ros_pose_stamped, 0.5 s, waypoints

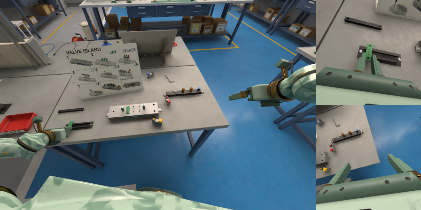R 511 -297 241, 54 12 -83, 20 -98 -1, 110. L 356 533 28, 68 18 -71, 26 -97 0, 17. Base. Camera 135 11 602, 61 9 -78, 15 -99 0
right_pose: {position: {x: 0.5108, y: -0.2970, z: 0.2414}, orientation: {x: -0.953, y: -0.096, z: -0.286, w: 0.035}}
right_gripper: {position: 0.1100}
left_pose: {position: {x: 0.3558, y: 0.5332, z: 0.0278}, orientation: {x: -0.918, y: -0.121, z: -0.375, w: 0.050}}
left_gripper: {position: 0.0169}
base: {forward: 0.0000, left: 0.0000, turn_left: 0.000}

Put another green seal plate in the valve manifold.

right_pose: {position: {x: 0.5110, y: -0.2970, z: 0.2413}, orientation: {x: -0.953, y: -0.096, z: -0.286, w: 0.035}}
left_pose: {position: {x: 0.3630, y: 0.5163, z: 0.0995}, orientation: {x: -0.918, y: -0.121, z: -0.375, w: 0.050}}
left_gripper: {position: 0.0000}
base: {forward: -0.0003, left: 0.0002, turn_left: 0.000}
